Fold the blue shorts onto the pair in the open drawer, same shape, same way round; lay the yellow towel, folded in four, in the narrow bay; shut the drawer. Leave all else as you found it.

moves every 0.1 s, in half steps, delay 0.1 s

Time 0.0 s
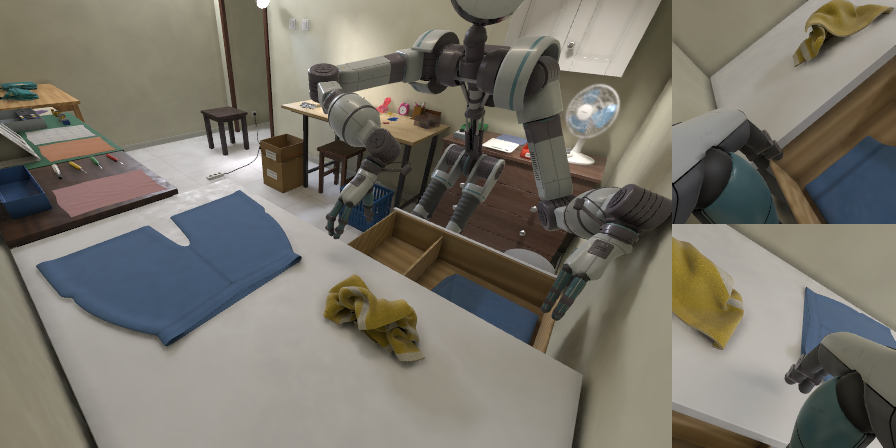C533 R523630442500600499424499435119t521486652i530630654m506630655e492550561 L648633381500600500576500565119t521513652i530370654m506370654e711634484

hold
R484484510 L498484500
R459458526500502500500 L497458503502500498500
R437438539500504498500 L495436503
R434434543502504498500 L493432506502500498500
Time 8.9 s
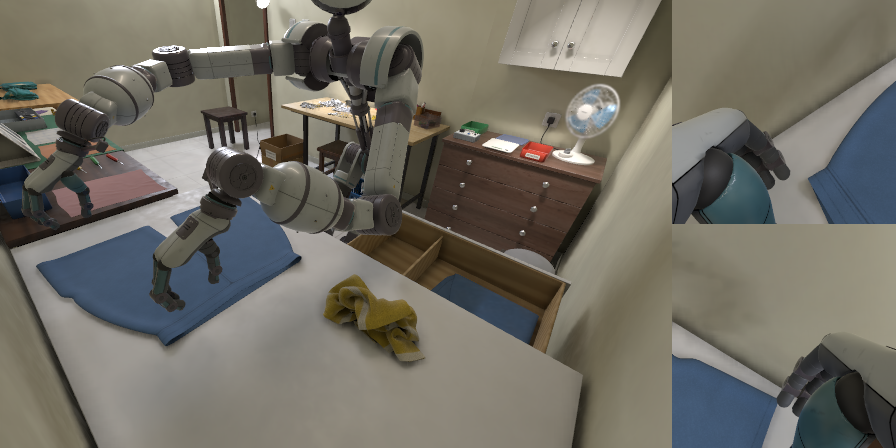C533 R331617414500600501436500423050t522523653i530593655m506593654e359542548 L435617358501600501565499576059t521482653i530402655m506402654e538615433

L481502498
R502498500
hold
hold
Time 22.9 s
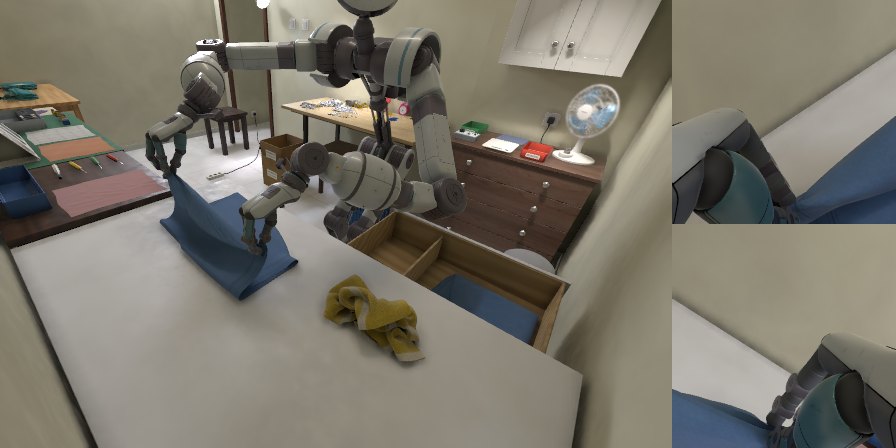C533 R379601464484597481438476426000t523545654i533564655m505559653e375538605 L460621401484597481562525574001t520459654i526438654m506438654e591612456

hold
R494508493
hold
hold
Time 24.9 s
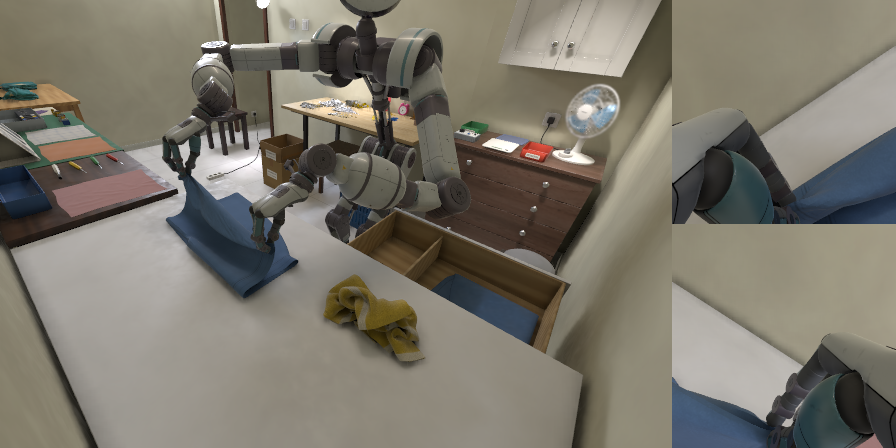C533 R386606472486598483437478425000t523545654i533564655m505559653e377540611 L463623405483596479562527574001t520459654i526438654m506438654e596614461

R531528536505500497500 L510510510497500503500
R531526536503500497500 L511510512495500503500
R528530535503500497500 L509512512
R526538535505500497500e501508514 L508514510497500503500
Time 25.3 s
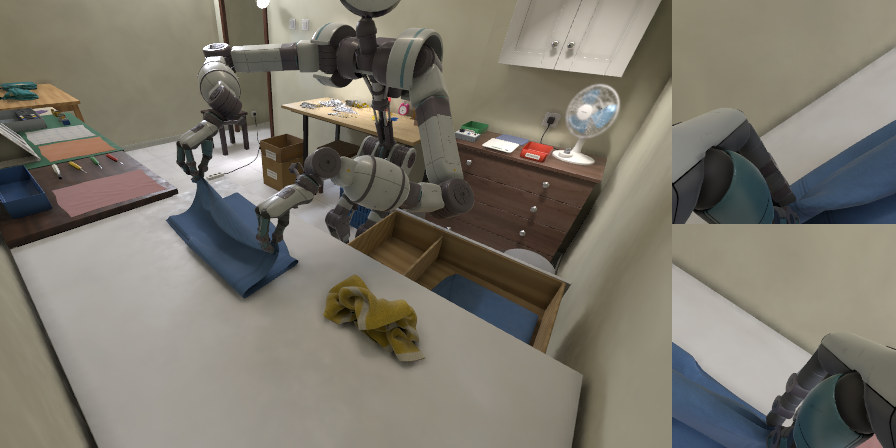C533 R392611479488598486437481425000t523545654i533564655m505559653e377542615 L465625407480595477562530573001t520459654i526438654m506438654e600616463

R526542533503500497500e501508514 L508516508497500503500
R525542531503500497500 L508518510497500503500
R525540531503500497500 L510518510497500503500
R526542533503500497500 L510518510497500503500
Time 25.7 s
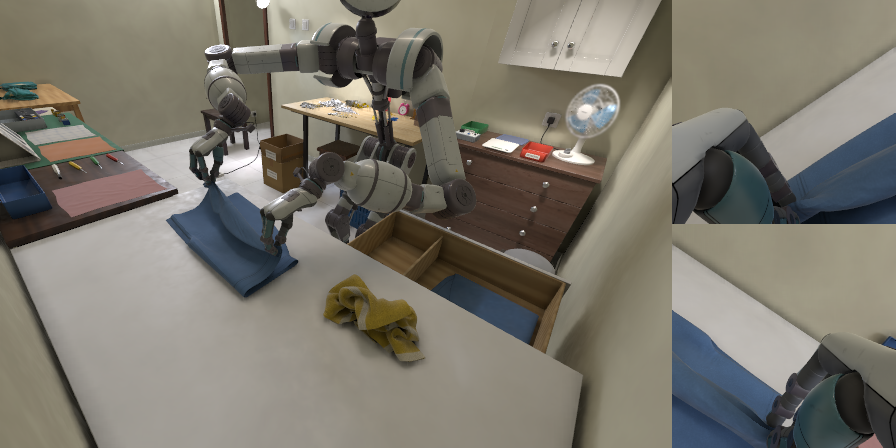C533 R398620486490599488436484424000t523545654i533564655m505559653e378545618 L467628409479594475561533572001t520459654i526438654m506438654e603617466

R528542533503500497500 L508518508495498503500
R525540531503500497500 L508516508495500503500
R517528523 L506512507497500503500
R506512511
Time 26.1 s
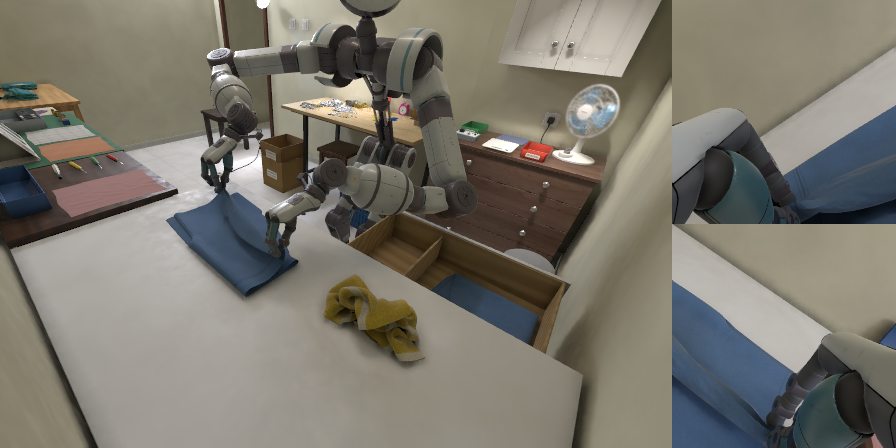C533 R404628493492599490436487424000t523545654i533564655m505559653e378549621 L469632411476593472560537571001t520459654i526438654m506438654e607620470

hold
R500500500
hold
hold
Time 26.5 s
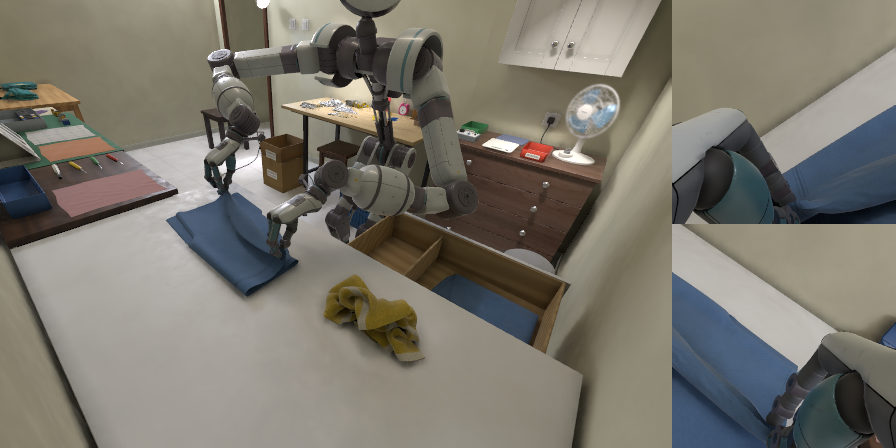C533 R405630494492599491436488424000t523545654i533564655m505559652e379550622 L469633411476593471560538571001t520459654i526438654m506438654e607620471

hold
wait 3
R500510502 L502506500
R503522505 L504514501
R503528505 L505520503
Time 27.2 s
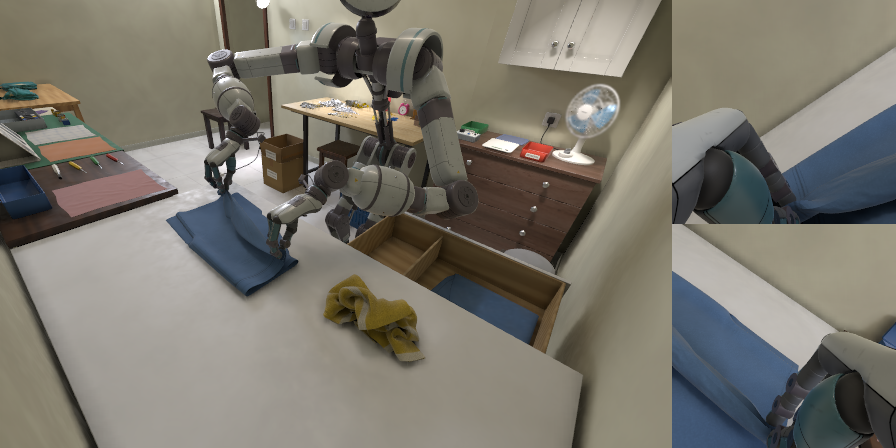C533 R405631494492599491436488424000t523545654i533564655m505559652e379550622 L469633411476593471560538571001t520459654i526438654m506438654e607620471

R503526505 L505518505
R503526505 L505518505
R503524505 L503516505
R503516503 L502510502
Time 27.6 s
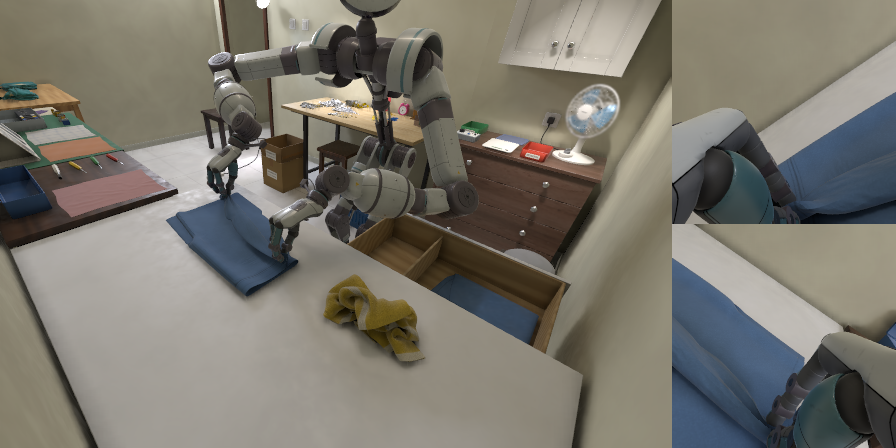C533 R406637495492599491436488424000t523545654i533564655m505559652e379553622 L470637412476593471560538571001t520459654i526438654m506438654e609621473

hold
hold
L500500500
Rt501527490i496480492m501496498
R500500502t500516494i497490496m501504500 Lt503481493i503509496m500499498
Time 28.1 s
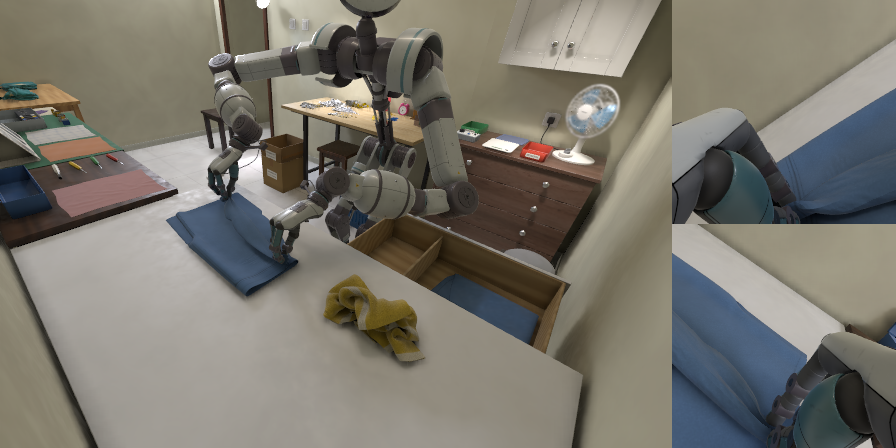C533 R406638496492599491436488424000t523545654i533564655m505559652e379554622 L470638412476593471560538571001t520459654i526438654m506438654e609622474

R501500504t499495499i500512501m500516502 L502500502502500500500t502501499i504489501m500488500
R501500504502500498500t500480501i503521500m500529502 L503500503t501515500i503477500m500473502
R503500503t499476501i500524498 L503498503502500498500t500518500i502475499m500478500
R503498503t500483500 L503500503502500498500i501480499m500485499e502492491
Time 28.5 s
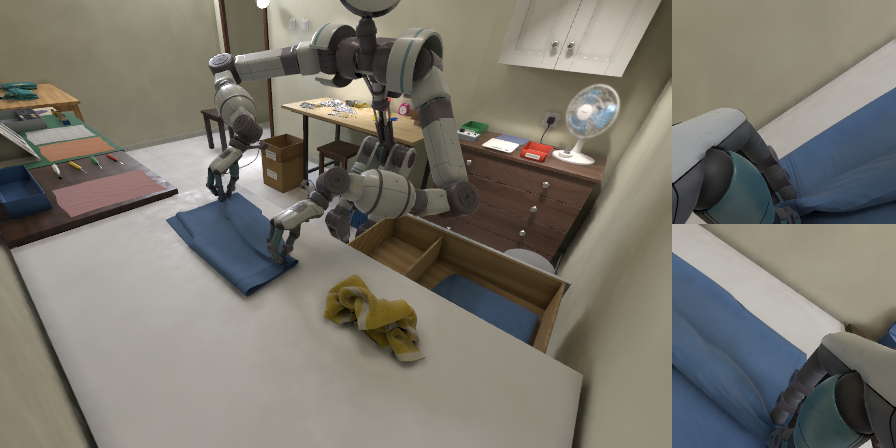C533 R406638496493599491436488424014t522540653i530575656m506575654e379554622 L471638413476593472560537571015t522462653i529428655m506424655e609622474

R503500503t500495500i500507499m500505500 L503500503502500498500t500505500i500491500m500495499
R503500503 Li500498500
R505500503502500500500t500501500 L501500504504500499500
L503500503i500501500
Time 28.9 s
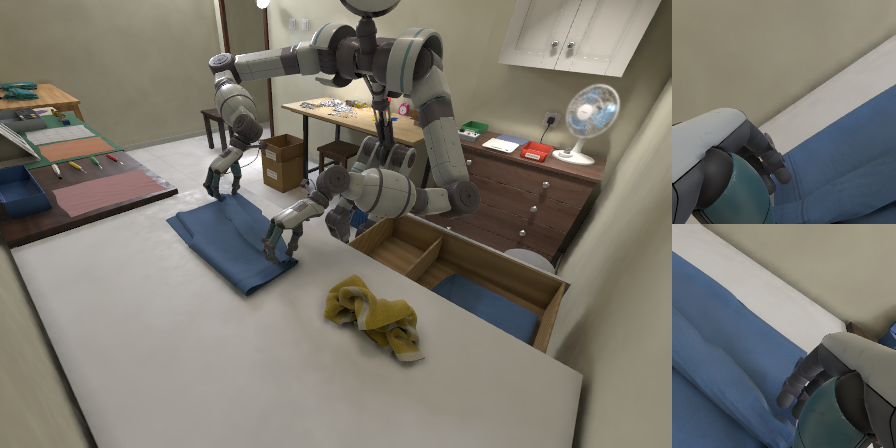C533 R407638497493599491436489424045t521525654i530591654m506590655e379554623 L471638413477594473560535572046t521475653i530409654m506410654e610621473

R502500502e499492494 L503500503502500498500
R503500503 L503500503502500498500
R503498503502500498500 L502498502502500498500
R503500503 L503500503
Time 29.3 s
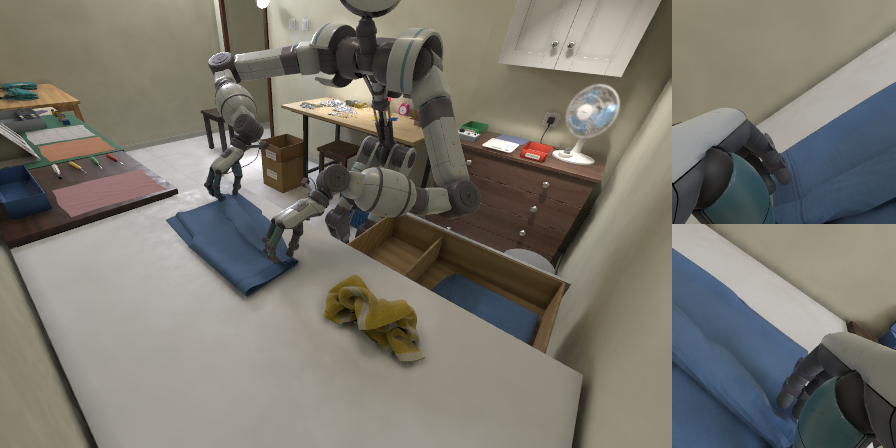C533 R407638497493599492436489424045t521526653i530591654m506590655e379552622 L472638414478594474561533572045t521475653i530409654m506410654e610620472

L503502503502500498500
R503500503 L503502503
L502500502502500500500
L500500502502500500500
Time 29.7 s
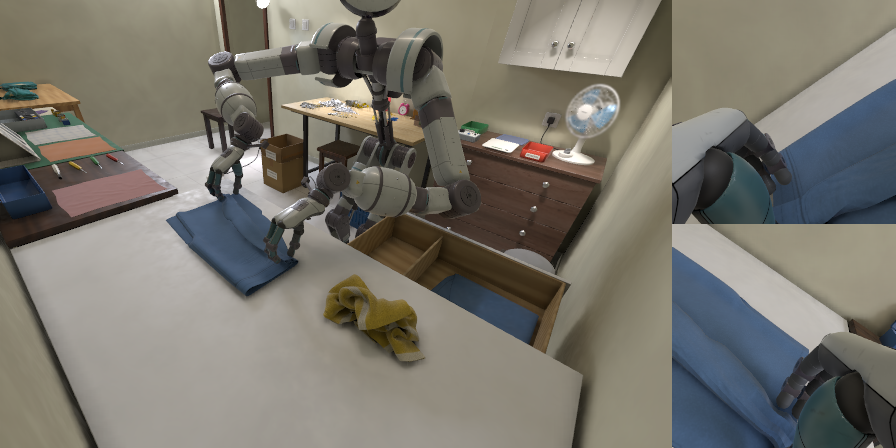C533 R408638498494600493436491424045t521526653i530591654m506590655e379552622 L472638415480595475561532573045t521475653i530409654m506410654e610620472

hold
L500500500
hold
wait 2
R501488496505500497500t500496500i500503500m500504500 L494486501509500494500t500503500i500496500m500496500
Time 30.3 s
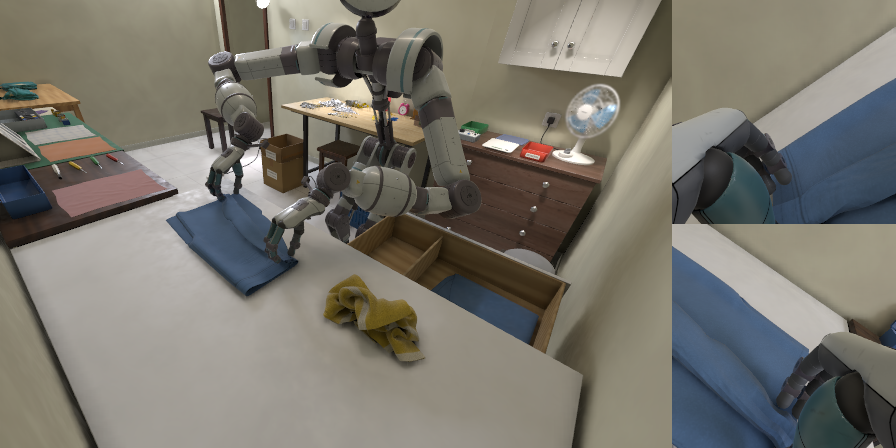C533 R408638498494600493436491424045t521526653i530591654m506590655e379552623 L473638415480595476561531573045t521475653i530409654m506410654e610620472

R500474490509500494500t500493500i500506500m500507500 L488472501516500488500t500507500i500493500m500492500
R499466484508500492500t500490500i500509500m500510500 L484464501519500485500t500510500i500490500m500490500
R499470484508500492500t500489500i500510500m500511500 L485470505519500484500t500511500i500489500m500489500
R506482472508500492500t500489500i500511500m500511499 L479478515517500484500t500511500i500489500m500489500
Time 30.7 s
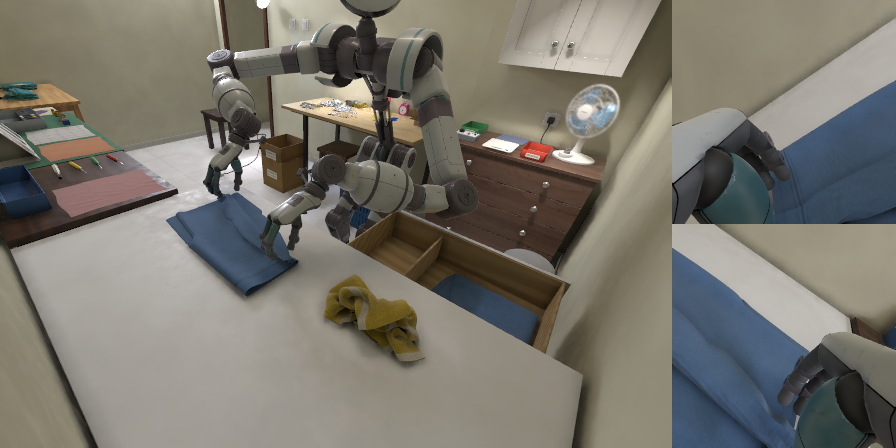C533 R408634497498600497436496424058t521519653i530597654m506597655e379549620 L471634416486598484563521575058t521481653i530403654m506402654e604617467

R513494458509500494500t500490500i500510500m500510500 L472490523515500486500t500510500i500490500m500491500
R515502449509500494500t500493500 L471502527516500488500i500494500
R515500448507500494500 L469502527516500488500
R515500449507500494500 L469500527516500488500
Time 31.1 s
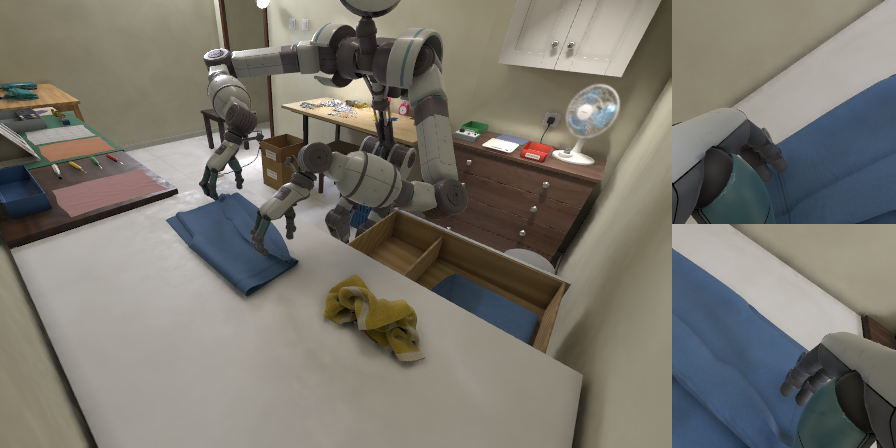C533 R410632489503600503436505424083t521507653i530610655m505610655e378548611 L467632420496600496564505577083t521494653i530390655m506390654e593616462

R516502451507500494500e505494438 L470500529515500486500
R516502451507500494500 L472502529515500486500
R514502454507500494500 L471504527514500489500
R510514471 L482514518
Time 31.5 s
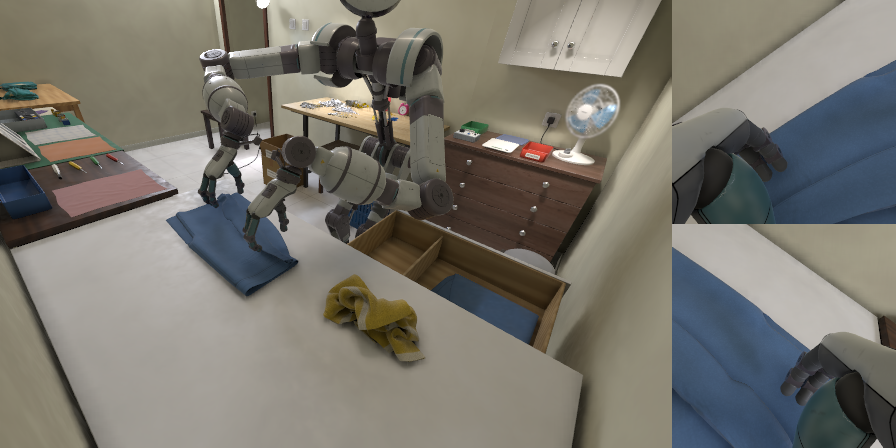C533 R414632479507599509436511424085t521505653i530610655m505611655e379548598 L461632427506600507564491576084t521494653i530389655m506390654e581616461

R504524491 L495524507e498502502
R501532504 L503532503
R502526502 L502528502500500500500
R502518502 L500520502
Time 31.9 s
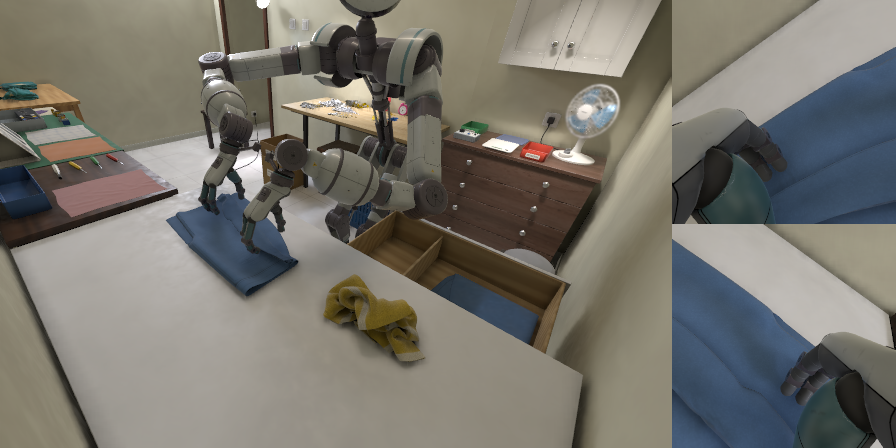C533 R415636476509599511436514424085t521505653i530610655m505611655e380550593 L459636429509599510564487576084t521494653i530389655m506390654e578616461

hold
hold
R500500500
L502500500
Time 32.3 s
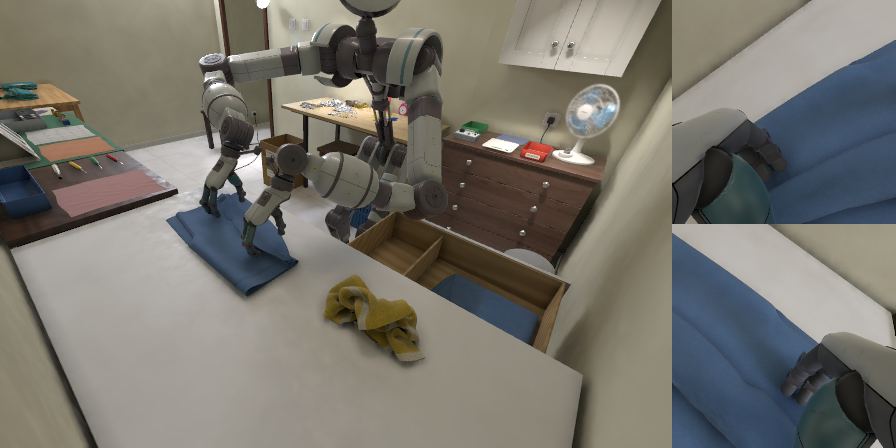C533 R415639476509599511436514424085t521505653i530610655m505611655e380551593 L459639430509599511563486576084t521494653i530389655m506390654e579617462

hold
hold
R500502498 L500502498
hold
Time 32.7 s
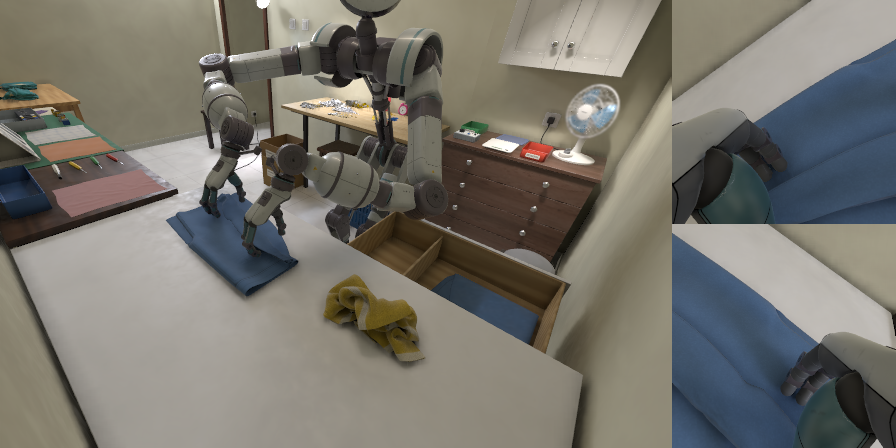C533 R415639476509599511436514424085t521505653i530610655m505611655e380551593 L459639429509599511564486576084t521494653i530389655m506390654e579617462

R500500500
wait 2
R508502508 L508502510
R516504519 L516504519
R520502526 L519502522
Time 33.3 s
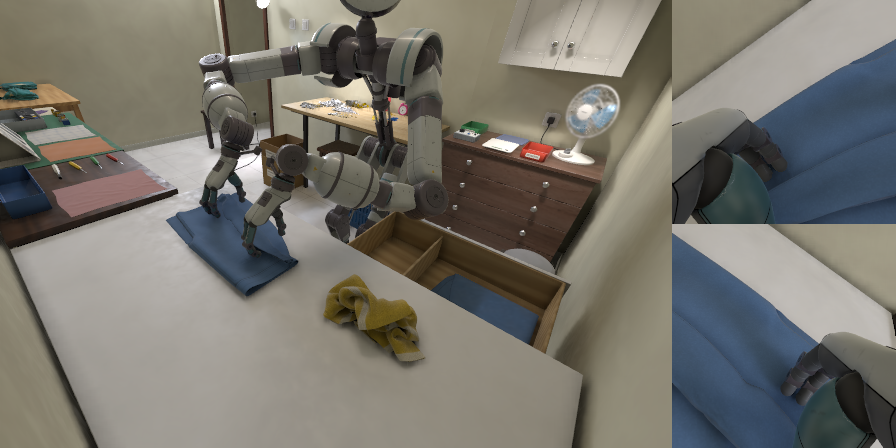C533 R416639476509599511436514424085t521505653i530610655m505611655e380551593 L460639430509599511564486576084t521494653i530389655m506390654e580617462

R520498524 L517498521
R520500524 L516498517
R519500522 L514500517
R519500522 L514500517
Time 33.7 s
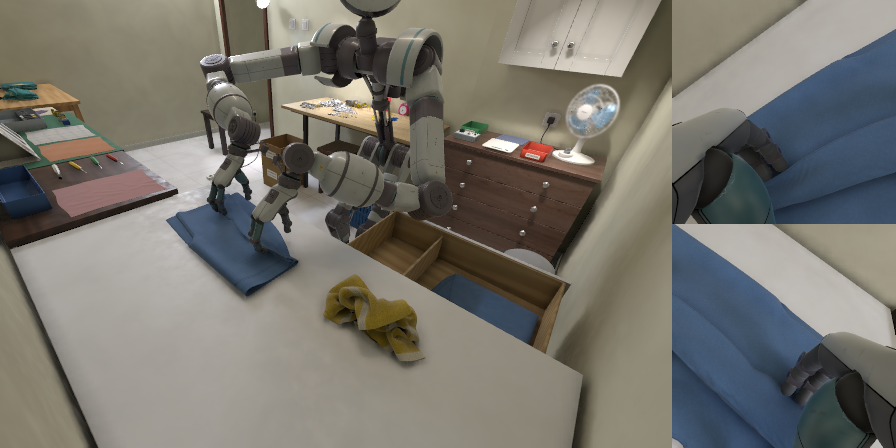C533 R420639481509599510436513424085t521505653i530610655m505611655e380552596 L463639434509599510564487576084t521494653i530389655m506390654e584618464

R520498524 L515500519
R520500526 L516500519
R520500524 L516500519
R519500522 L516498517
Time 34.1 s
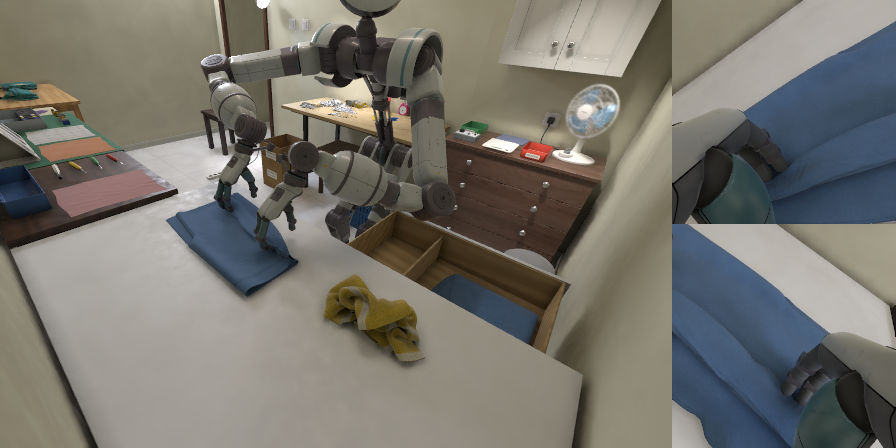C533 R424639486509599510436513424085t521505653i530610655m505611655e380553599 L467639438509599510564487576084t521494653i530389655m506390654e587619465

R519500520 L514500515
R513500513 L508500510
hold
hold
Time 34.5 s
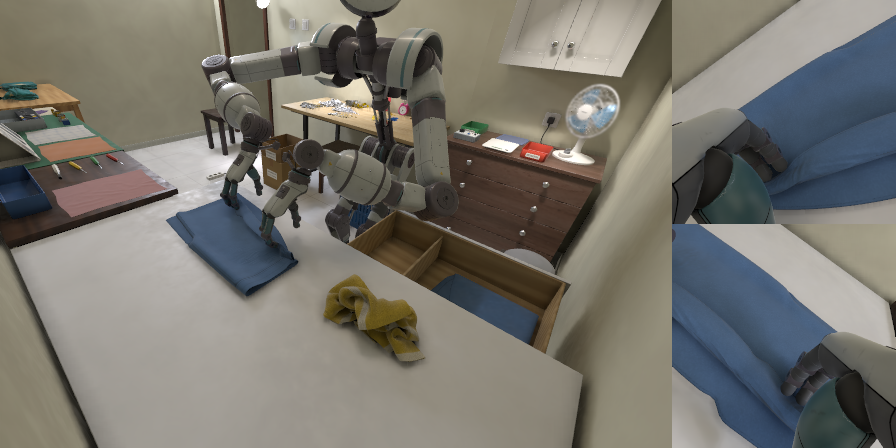C533 R428639490509599510436513424085t521505653i530610655m505611655e380553601 L469639441509599510564487576084t521494653i530389655m506390654e589620466

R500500500
hold
hold
L498498502
hold
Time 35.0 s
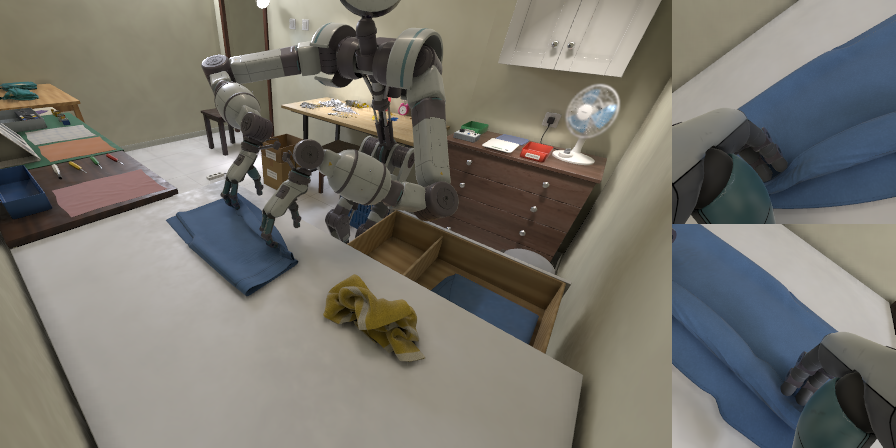C533 R428639491509599511436514424085t521505653i530610655m505611655e380553601 L469639441509599511564486576084t521494653i530389655m506390654e589620466

hold
hold
R508500508e498494502 L506500509
R515500519 L514500515
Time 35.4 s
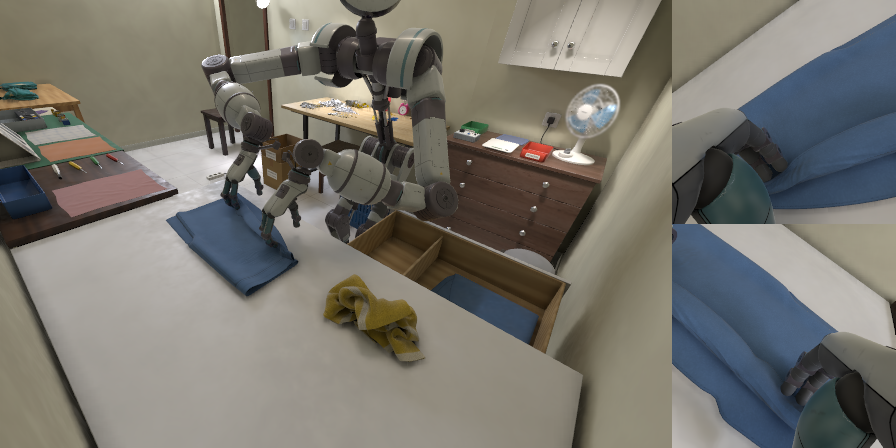C533 R428639491509599511436514424085t521505653i530610654m505611655e380553601 L469639442509599511564486576084t521494653i530389655m506390654e589620466

R520500524 L517500521
R520500524 L517500521
R519500522 L517500521
R517502523 L516500519e518498500
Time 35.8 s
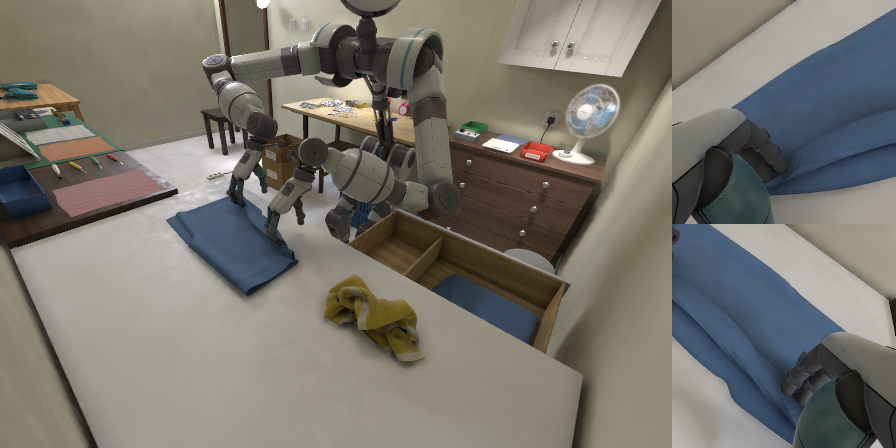C533 R432639495509599510436513424085t521505653i530610654m505611655e380553602 L473639446509599510564487576084t521494653i530389655m506390654e592621468

R519502522 L516502519
R519500522 L516500519
R519500522 L517500521
R519500522 L517500521
